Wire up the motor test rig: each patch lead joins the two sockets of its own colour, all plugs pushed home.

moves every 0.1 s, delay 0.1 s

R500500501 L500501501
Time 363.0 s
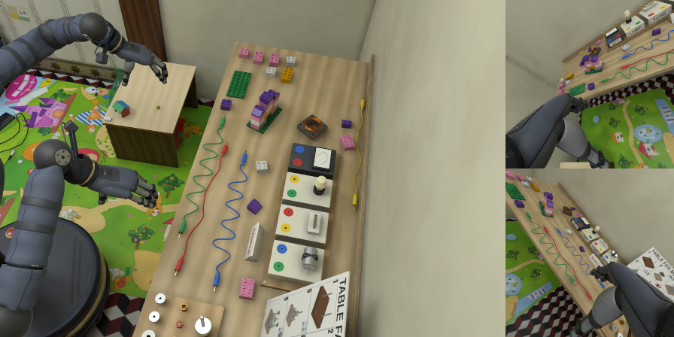C555 R433730385500600500599500517096t515488623i521606624m504606625r487607622l472604602e391714310 L425743498500600500401500483096t515512623i521394624m504394625r488393622l472396602e348736541

Lm500502500
Li498500500m500519499r500511501l500502501
Li496500500m500544485r500542494l502524507
Li495500500m501555462r502563467l506554496
Lm502541456r503551448l507561468
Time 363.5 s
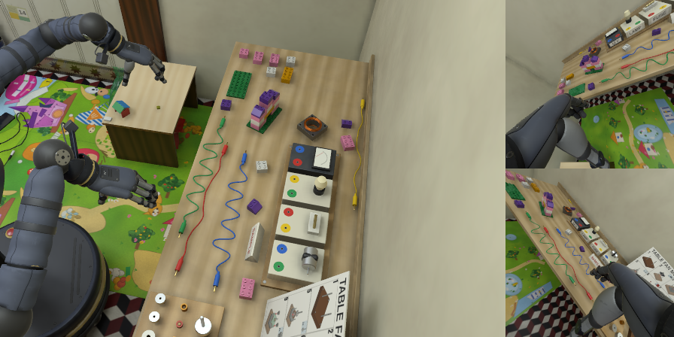C555 R433729385500600500599500517096t515488623i521606624m504606625r487607622l472604602e391714310 L425743498500600500401500483086t515512623i518395624m504428617r487422620l473411608e348736541

Li498500500m502518469r502524457l504537454
Lm501504487l502511463
Lm500501494r500500495l500500483
Lm500500495r500499495l501500495
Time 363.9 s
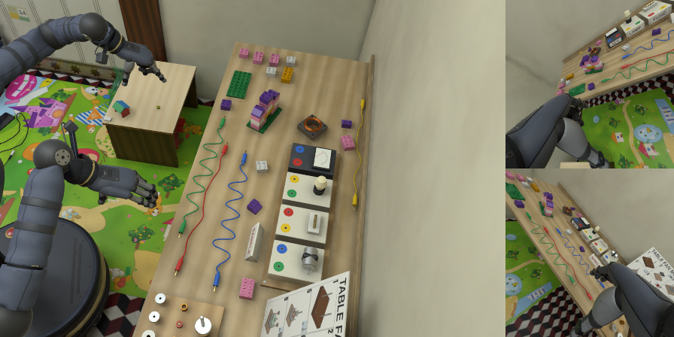C555 R433729385500600500599500517096t515488623i521606624m504606625r487607622l472604602e391714310 L425743498500600500401500483072t515512623i515395624m506456578r490461571l479461562e348736541

Rm500498500 Lr500500498l500500498
Ri498500500m500481499r500489501l500498501 Lr500500498
Ri496500500m500456485r500458494l502476507 Lr500500498
Ri495500500m502445462r502437467l506446496 Lr500500498
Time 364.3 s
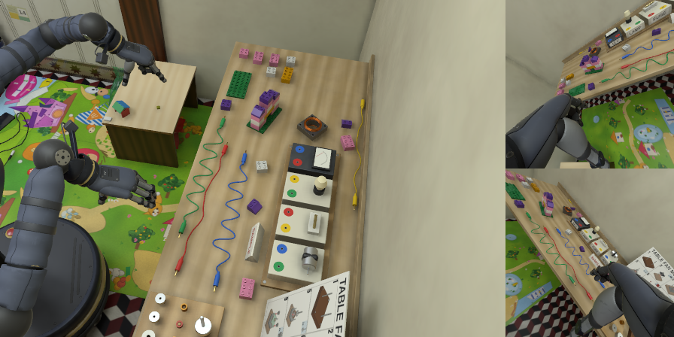C555 R433729385500600500599500517096t515488623i520606624m504594625r487600622l472602603e391714310 L425743498500600500401500483072t515512623i515394624m506456574r490460568l478461560e348736541

Rm502459456r503449447l507439468 Lr500499499
Ri498500500m502482469r502476457l505461455
Rl501489465
Rm500499494l500501484
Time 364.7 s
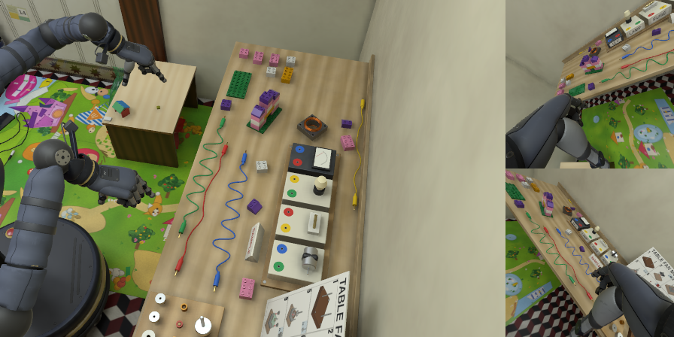C555 R433729385500600500599500517071t515488623i516604624m506544580r490539572l479537570e391714310 L425743498500600500401500483072t515512623i515394624m506456574r490460566l478461560e348736541

Rm500500495r500500498l500501494
R500499501r500501496l501500497 L500499501
R500495501r500501496e497496496 L500495501e504493498
R500489501r500500498e497490496 L500489501e503487498
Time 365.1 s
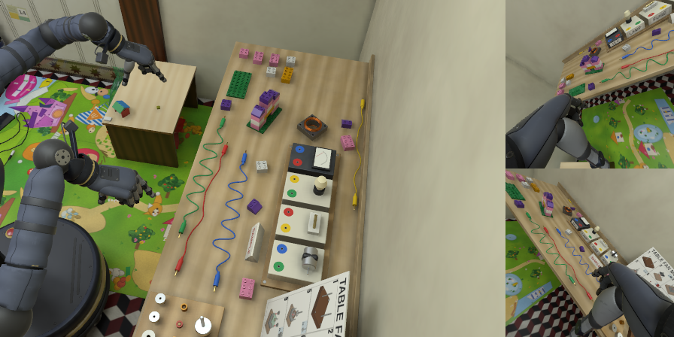C555 R433729385500600500599500517072t515488623i516605624m506544574r490539568l479539560e391714310 L425742498500600500401500483072t515512623i515394624m506456574r490460566l478461560e348736541

R499483501r500501499e497484496 L500484501e503482498
R499479501e498481496 L499479501e504479497
R500474501e498478497 L500475501e505476497
R501473502r500500499e498477497 L500474501e505474497
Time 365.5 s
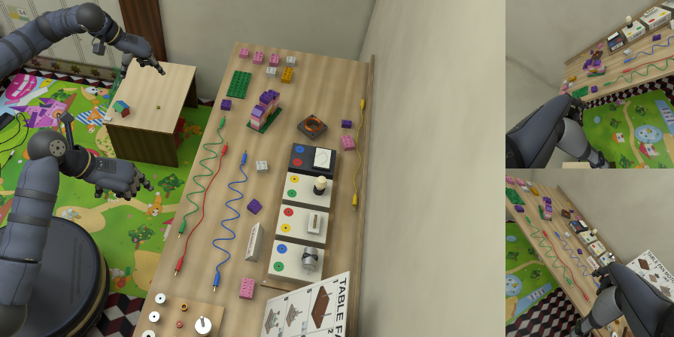C555 R432721385500600500599500516072t515488623i516605624m506544574r490540567l479539560e391707310 L425734498500600500401500483072t515512623i515394624m506456574r490460566l478461560e349729541

R500475502e497477497 L500476501e504474497
R500479501e497481496 L500480502e504477498
R500482501e497483495 L500483502e504480498
R500480501e497481495 L500480501e504479497
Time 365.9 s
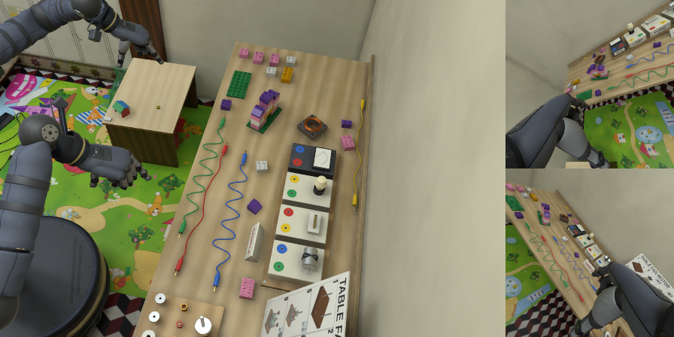C555 R433710385500600500599500517072t515488623i516605624m506544574r490540566l479539560e391697311 L425724498500600500401500483072t515512623i515394624m506456574r490460566l478461560e349719541

R500478501e497479495 L500478501e504476497
R500477501e497479495 L500478501e504476498
R500477501e497479496 L500478501e504476498
R500479502e497481496 L500480501e504478498
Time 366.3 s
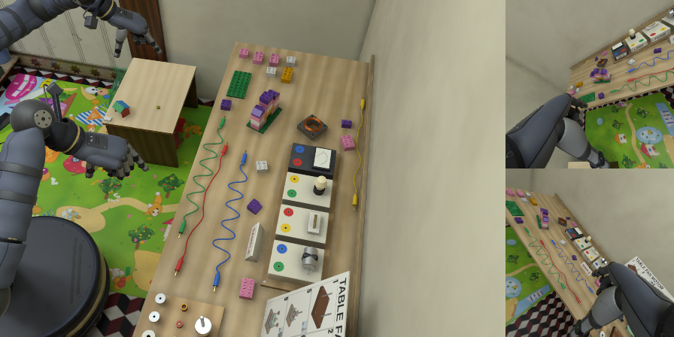C555 R433701385500600500599500516072t515488623i516605624m506544574r490540566l479539560e391687311 L425714498500600500401500483072t515512623i515394624m506456574r490460566l478461560e349710541

R500481502e497483496 L500482501e504480497
R500482502e497483495 L500482502e504480497
R500481501e497482495 L500481502e504478498
R500480501e496481495 L499481501e504478498
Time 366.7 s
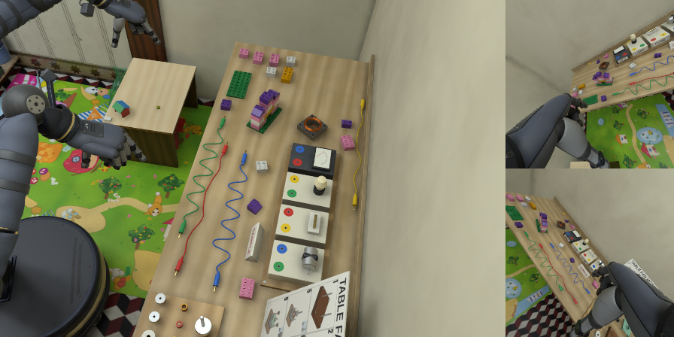C555 R433691385500600500599500517072t515488623i516605624m506544574r490540566l479539560e391676311 L425704498500600500401500483072t515512623i515394624m506456574r490460566l478461560e349699541

R500481501e497483495 L499482501e504481497
R500482501e497483495 L500482501e504480497
R500485501e496483494 L501485501e503479498
R500489501e496488494 L500491501e502484498
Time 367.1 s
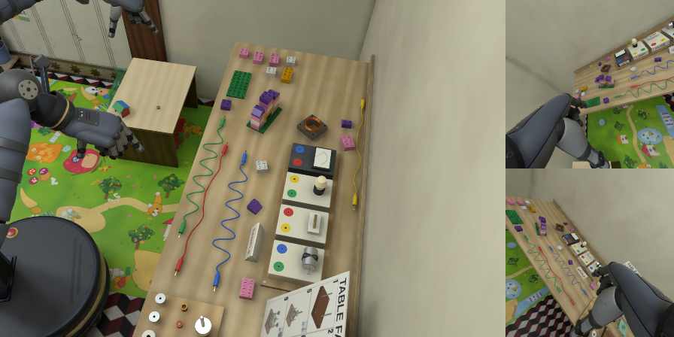C555 R433684385500600500599500517072t515488623i516605624m506544574r490540566l479539560e391670311 L425697497500600500401500483072t515512623i515394624m506456574r490460566l478461560e349692541

Re497496495 L500496502
L500499502
hold
hold
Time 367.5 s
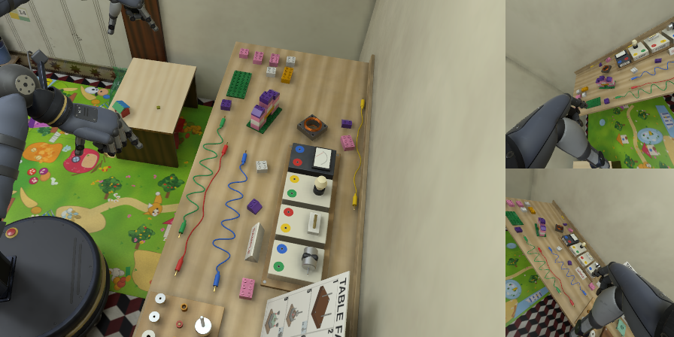C555 R433682385500600500599500517072t515488623i516605624m506544574r490540566l479539560e391667311 L425696498500600500401500483072t515512623i515394624m506456574r490460566l478461560e348688541

hold
hold
B505500500
R500500501 B514500500
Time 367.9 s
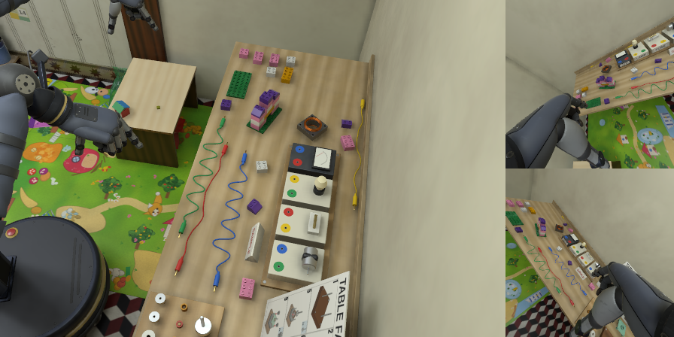C555 R433682385500600500599500517072t515488623i516605624m506544574r490540566l479539560e391667311 L425695498500600500401500483072t515512623i515394624m506456574r490460566l478461560e348688541

B526500500
B537500500
B548500501
B556500501
